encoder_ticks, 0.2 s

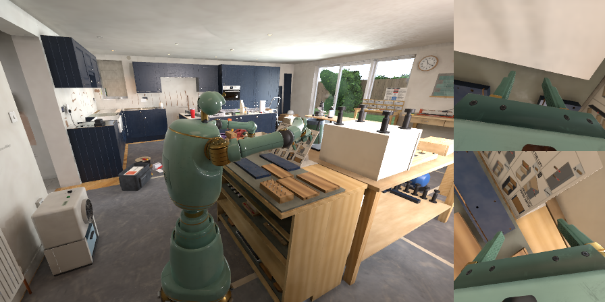R joints 111 18 -95 55 110 -63 -24, 753 -95 1058, 56 32 -76, 82 -27 50, 110. L joints 100 42 -94 68 123 -103 149, 610 325 909, 0 0 -100, 100 0 0, 56. Torso joints 264. Base. Camera -234 -993 1431, 40 86 -32, 90 -43 -1
3306,2254,967,2677,3296,1331,1779,110,3185,2522,980,2824,3451,872,3742,56,264,0,0,2048

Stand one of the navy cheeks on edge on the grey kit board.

3308,2246,968,2667,3321,1298,1786,110,3185,2522,980,2824,3451,872,3742,56,264,0,0,2048
